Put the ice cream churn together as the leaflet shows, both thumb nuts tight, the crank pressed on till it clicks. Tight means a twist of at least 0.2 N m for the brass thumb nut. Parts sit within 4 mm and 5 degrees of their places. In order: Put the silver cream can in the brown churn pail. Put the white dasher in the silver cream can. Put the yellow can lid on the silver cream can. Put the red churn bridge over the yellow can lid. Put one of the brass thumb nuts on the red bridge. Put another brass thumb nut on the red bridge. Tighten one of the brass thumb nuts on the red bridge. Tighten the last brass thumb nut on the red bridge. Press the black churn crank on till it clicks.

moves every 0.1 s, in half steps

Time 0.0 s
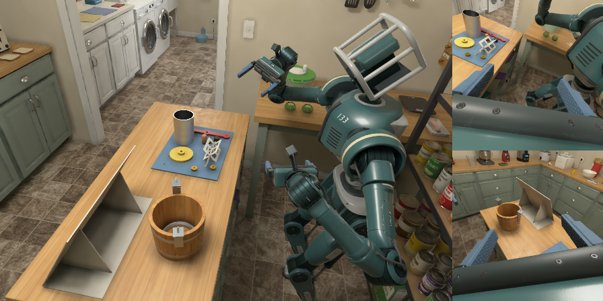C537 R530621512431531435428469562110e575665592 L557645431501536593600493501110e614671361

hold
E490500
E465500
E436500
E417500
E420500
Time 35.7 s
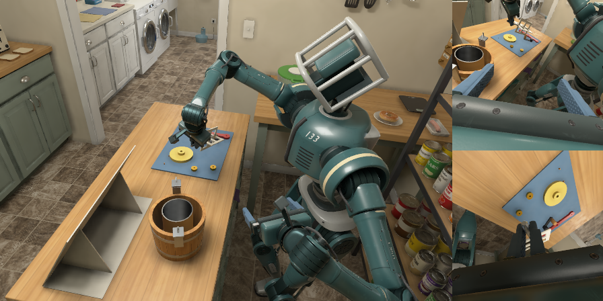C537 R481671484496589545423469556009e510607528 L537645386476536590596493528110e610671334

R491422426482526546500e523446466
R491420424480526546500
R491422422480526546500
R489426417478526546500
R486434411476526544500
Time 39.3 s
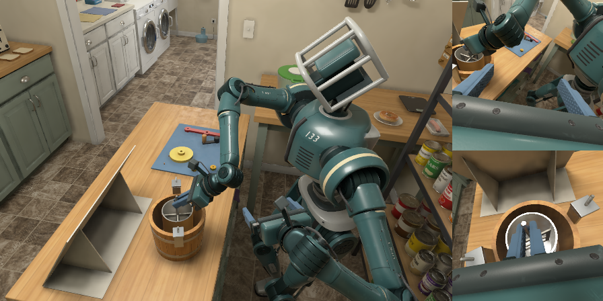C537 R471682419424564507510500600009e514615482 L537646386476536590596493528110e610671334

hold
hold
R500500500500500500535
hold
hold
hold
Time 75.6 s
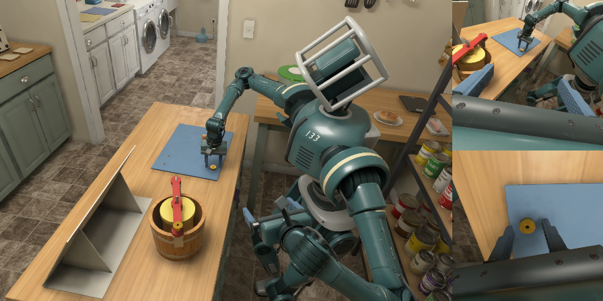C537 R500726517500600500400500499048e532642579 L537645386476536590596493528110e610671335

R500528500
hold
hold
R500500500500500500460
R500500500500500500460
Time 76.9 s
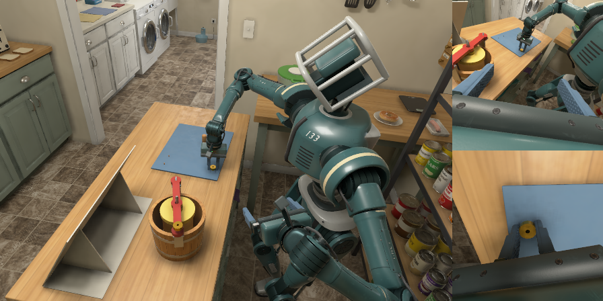C537 R500728517500600500400500499026e531643578 L537646386476536590596493528110e610672335

Le469538515
R500500500 Le462542521
L500500500500500500460e460542522
R500480500500496500500 L488504503498492482460e472510504
R500450500500492500500 L470510505496478456460e494462478
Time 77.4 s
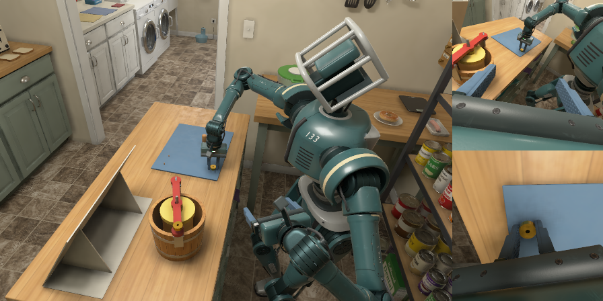C537 R500727517500600500400500498026e531642578 L536646386476537590595488530100e601680338

R495424488500478500500 L456512506492466436460e502420460
R487412469500460500500 L450514506491462426460e490408459
R480414452500444500500 L446516505491460424463e481406464
R475424442500434500500 L450516502494460428500e454440482
R472428436500430500500 L450514504492456432500e437468496
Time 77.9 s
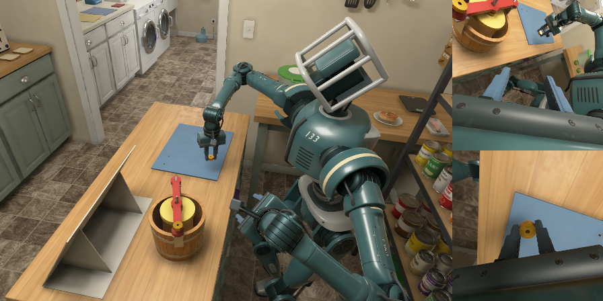C537 R496706508500600500408500461026e527635575 L524649388478557579557442558055e597660330

R470426432500426500500 L446514507490448433500
R468424429500424500500 L446514507488440435500
R470424428500422500500 L446516505488436437500
R467422427500420500500 L446516505489434439500
R467426425500420500500 L446516505489432441500
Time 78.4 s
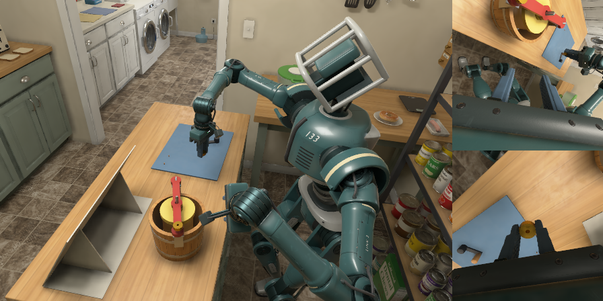C537 R488686489500600500454500411026e515627559 L510653390481576562482435574045e577655332

R465434419500420500500e463468421 L448518505487430443500
R462446411500418500500e464472411 L448522505485426447500
R460458407500418500500 L448522505486426451500
R457470401500418500500 L448524505484424453500e444468527
R455480400498418500500 L450524504482422455500e446462529
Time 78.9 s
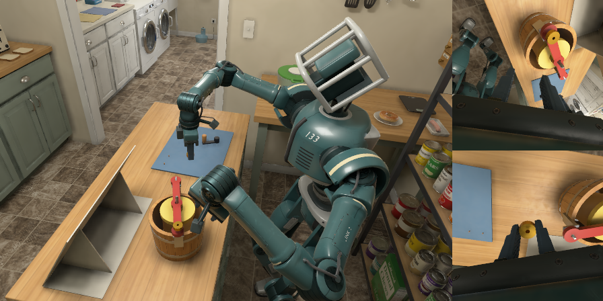C537 R479674469501600501519500402026e506621535 L498658391486589543421464549045e560650339

R455486400498420500500 L452524502481420462500e454454526
R462490411498430502500 L450524502481418468500e455458530
R472492434498448502500 L450520502480416476500e455464534
R480494458498466502500 L450520504478414478500
R486498477498482502500e502502480 L450522504476414480500e454458546
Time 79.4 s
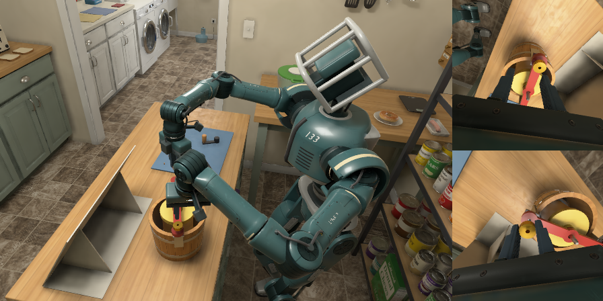C537 R469670446500600500572500431026e504622512 L483665392493598516403497476045e547640348

R493498489500490500500 L458524504478424482500e464454541
R497498494 L472526501483440487500
R500500498500498500500 L486526499487458493500
L494518499492474497500
R500500500 L498510500496486498500
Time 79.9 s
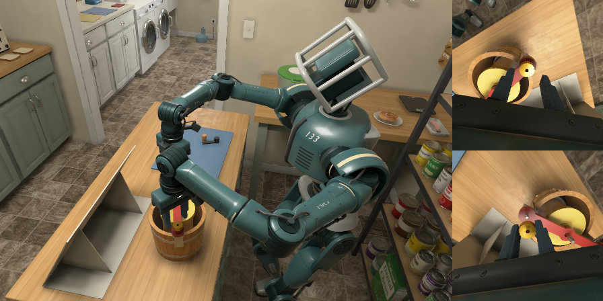C537 R468670444500600500576500434026e504622510 L476671392500600500426500433045e540634356

L500506500
L500504500500498500500
hold
hold
R502520502500504500500 L504508498500510500500
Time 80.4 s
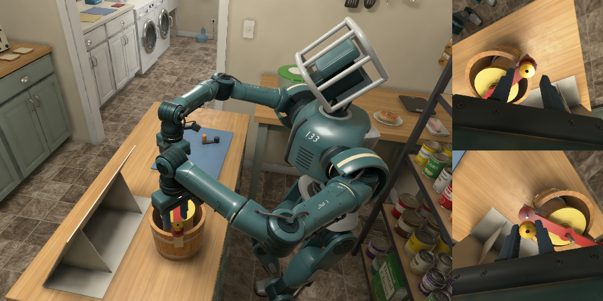C537 R468670444500600500575500434026e504622510 L476671392500600500428500431045e540634356

R502536504500508500500 L508520497500518500500
R502538504 L506530497500516500500
R500528502500504500500 L504530500
R500524502 L502520500
R500522502
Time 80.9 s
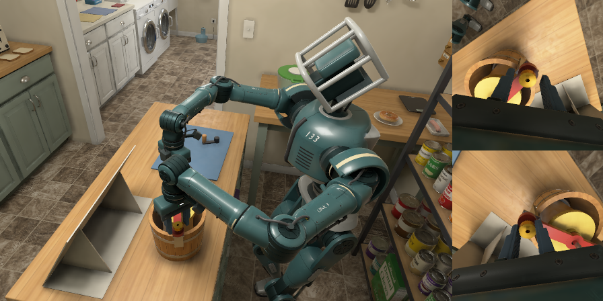C537 R468678445500600500573500431026e503626512 L477677391500600500422500438045e541637355

R500514500
hold
R498506500
L498500500500500500460
L498500500500500500460
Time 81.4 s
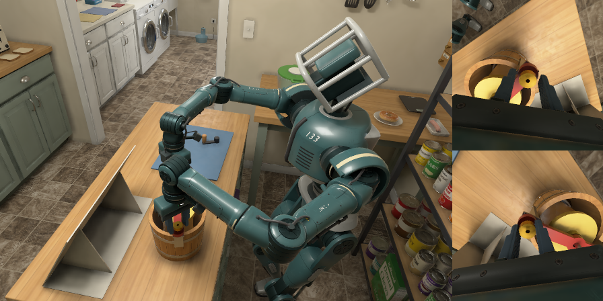C537 R468679445500600500573500431026e503627512 L478677392500600500422500438035e541637355

L498500500500500500461
hold
hold
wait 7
R498506500500546500500 L498502500502546498500
R498506500502592500500 L498502500502592498500
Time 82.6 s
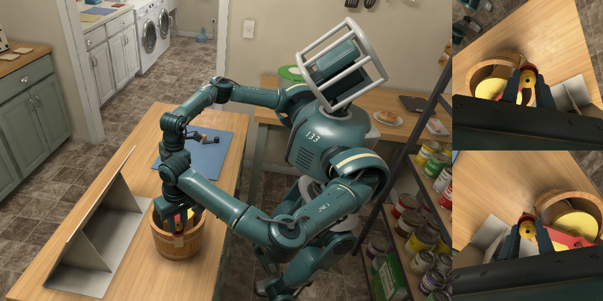C537 R468679445500600500565500424026e503627512 L477677392500600500415500447025e541637355

R498506500502616500500 L498502500502616500500
R498506500502618500500e502490500 L498500500502616500500
R498506500502618500500 L498500500502616500500
R498506500502618500500 L498502500502616500500
R498506500502618500500 L496502500502618500500
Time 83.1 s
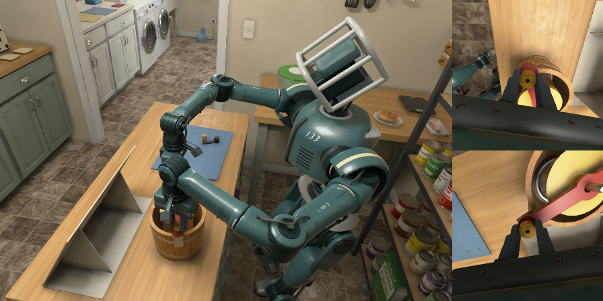C537 R468679445500600500467500406026e503624512 L478677392500600500411500546025e541637355

R500506500502618498500 L496502500502616500500
R500506500502618498500 L496502500502616500500
R500506500502616498500e504488498 L496500500502616500500
R500506500502616500500 L496500500502616500500
R500506500502616498500 L496502500502616500500
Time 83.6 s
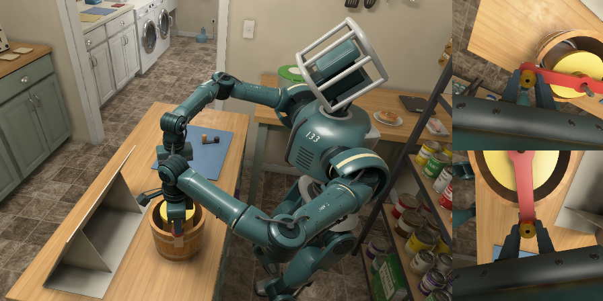C537 R468679445499600500402499480026e504622511 L478677391501600500495500600025e541637355

R500506500502618498500 L496502500502618502500
R500506500502618498500 L496502500502616502500
R500508500502618498500 L496502500502616500500
R500508500502618498500 L496500500502616500500
R500508500502618498500e503486494 L496500500504616500500
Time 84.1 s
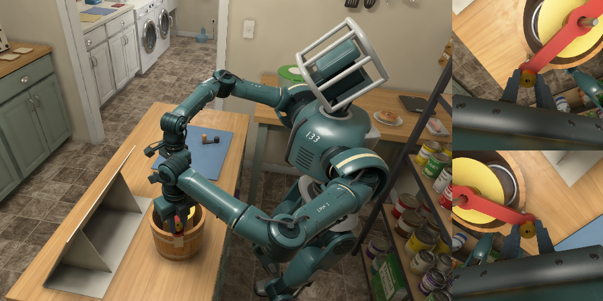C537 R468679445499600500434500575026e505619511 L478678391500600499584501554025e541637355

R502508500502618498500e503486494 L496500500504616500500
R502508500502618498500e503488494 L498502500502616500500
R502508500502616498500e503488490 L498502500502616500500
R502508500502616498500e505486491 L498500500502616498500
R502508500502618498500 L498500500502616500500
